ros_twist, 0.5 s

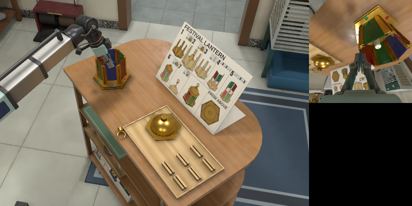R 700 -421 962, 10 -33 -94, 96 28 0, 2. Camera -423 -776 2028, 66 9 -75, 16 -99 2

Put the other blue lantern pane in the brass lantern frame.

twist: {linear: {x: 0.000, y: 0.000, z: -0.026}, angular: {x: 0.00, y: 0.00, z: 0.00}}
gripper: {position: 0.012}
